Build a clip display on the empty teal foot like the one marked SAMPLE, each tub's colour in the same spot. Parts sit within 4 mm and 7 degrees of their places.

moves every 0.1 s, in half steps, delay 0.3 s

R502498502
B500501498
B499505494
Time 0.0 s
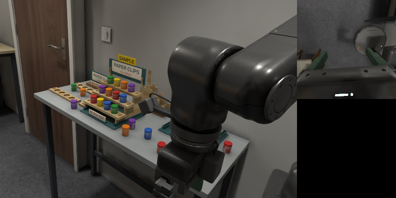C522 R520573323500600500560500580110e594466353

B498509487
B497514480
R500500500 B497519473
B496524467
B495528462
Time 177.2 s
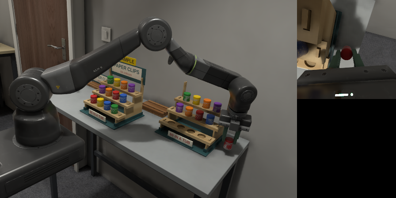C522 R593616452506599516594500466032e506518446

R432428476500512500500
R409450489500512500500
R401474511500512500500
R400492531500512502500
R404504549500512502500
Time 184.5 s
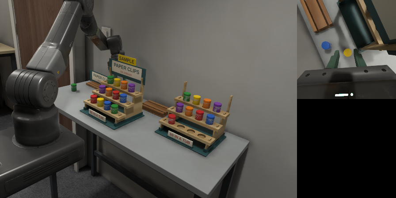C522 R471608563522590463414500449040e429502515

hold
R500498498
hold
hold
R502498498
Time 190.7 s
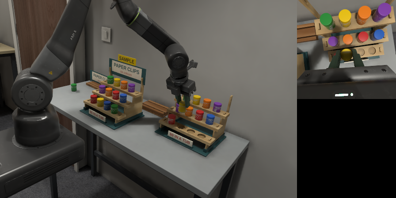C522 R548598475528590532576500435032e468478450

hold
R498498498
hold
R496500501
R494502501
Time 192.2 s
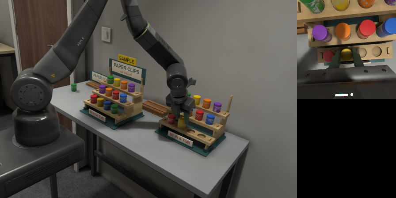C522 R548610474527591533577500437032e474483451

hold
hold
R498500500500500500510
R498500500500500500508
hold
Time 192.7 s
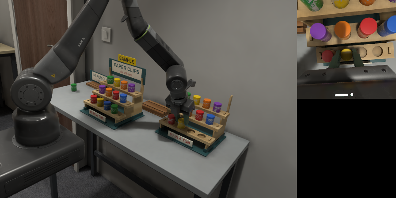C522 R548611474527591533577500437032e475484452

hold
hold
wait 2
R496482499
R496462499
R496452501
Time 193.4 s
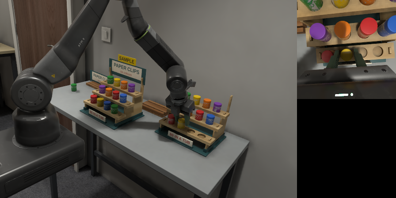C522 R548612474527591533577500437040e475484452

R498452500
R498468500
hold
R498498500
hold
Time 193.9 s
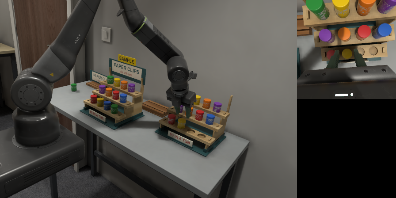C522 R548602474527591533577500437040e470480450

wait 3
R496498501
hold
R496498501
hold
hold
B500502500
B498512500
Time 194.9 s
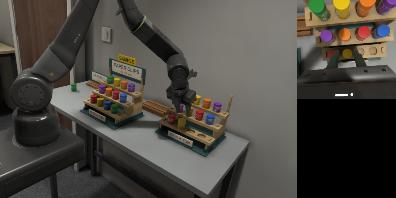C522 R547602474527591533577500437040e469479450

B494527500
R492496503500500498500 B492539500
B492541500
B493533500
B496518500
hold
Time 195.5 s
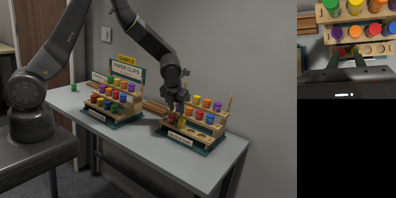C522 R538602479527590533577500437040e459479455

hold
hold
hold
hold
R498468512500504500504
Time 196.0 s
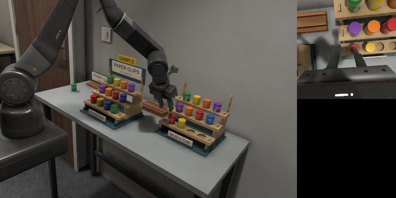C522 R531602483527590533577500436040e452479459

R500438528502510498500
R499420551503518495500
R500420569503524495500
R500424583505530495500
R497432587505532495500
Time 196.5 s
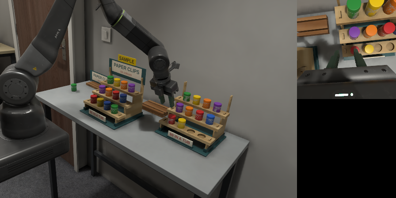C522 R531595486529590532575500434040e448477460

R491438590505532493500
R487442591505534493500
R479448592505536493500
R475454593505536491500
R470462594505538491500
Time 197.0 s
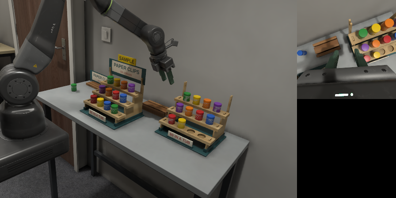C522 R531576508541588526555499416044e435472466

R463468592505538491500
R454480588503538491500
R450490584503538491500
R443504581503538491500
R439520576501536492500
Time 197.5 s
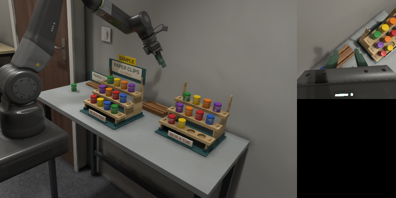C522 R522564536555583511520499402044e427473480

R437540568501534492500
R440556561501532492500
R447572548499528494500
R453586537499522496500
R464596528499518496500
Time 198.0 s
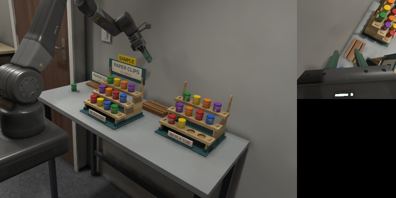C522 R507570557562578491486499401044e423482499

R472602518500514498500
R482606513502508498500
R487604508502504500500
R492592503500502500500
R496574501500502500500
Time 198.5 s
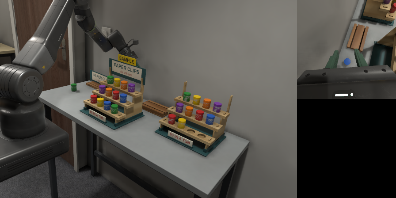C522 R497592565562576479469499405044e424494514

R498542498
R500512498
R499498496
hold
hold
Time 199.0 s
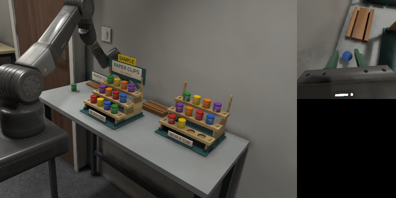C522 R495614567562575478466499406044e426506523

hold
R502498498
R503498495
hold
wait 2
R500514498
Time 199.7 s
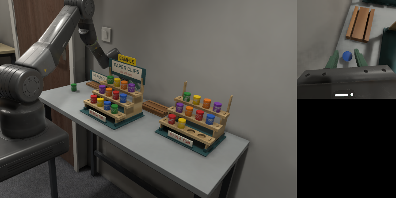C522 R496614566562575478467500406044e427506523

R500532498
R500540498
R499534496
R499518496
hold
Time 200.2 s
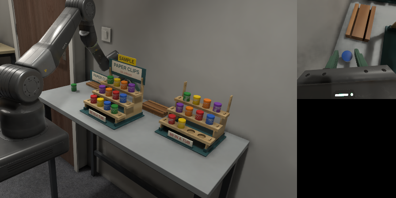C522 R496620567562575478467499406044e428510525

hold
hold
R500498498500500500485
hold
hold
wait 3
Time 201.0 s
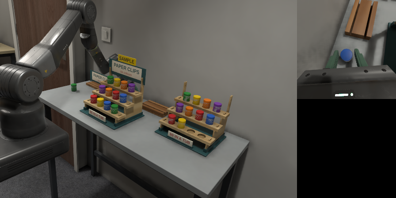C522 R496623566562575478467499406044e428511526

R500482498
R500450498502500500497
R501418496502500500497
R503400491500500500497
R506394485500500500497
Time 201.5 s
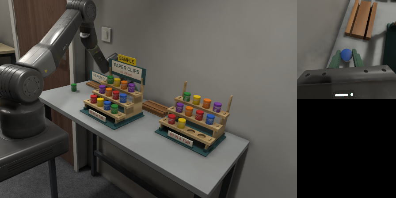C522 R496618566562575478467500406032e427508524

R509392478500500500497
R512394472500500500497
R515398465500500500497
R519402455500500500497
R524408444500500500497
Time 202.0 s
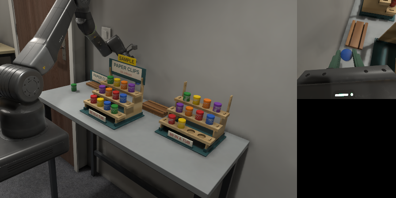C522 R497590562562576479467500406032e424492511

R529418435500500500497
R533428426498502500497
R538438417498502500497
R541452411500500500497
R545464408500500498497
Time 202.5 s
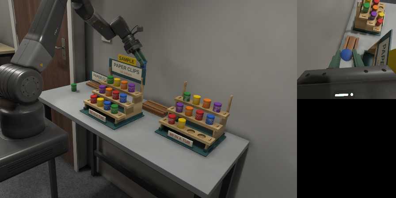C522 R503569549562576479467500406032e422481497

R547476406500500498497
R545486410500492500497
R540494417500480500497
R538502428500470500497
R537506434500464498497
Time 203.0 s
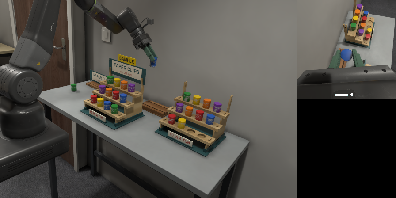C522 R516559525562576479468500405032e423473481

R537512436500464498497
R537514436500464500497
R537518436500462500497
R535524436500462500500
R534526442500466500497
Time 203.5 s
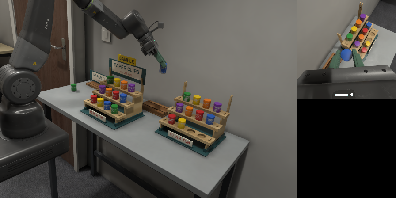C522 R526561506565576498497500400032e423468466

R531524449500470498497
R528524455500472498500
R526526456498474500500
R528528457498474500500
R528530459498474500500
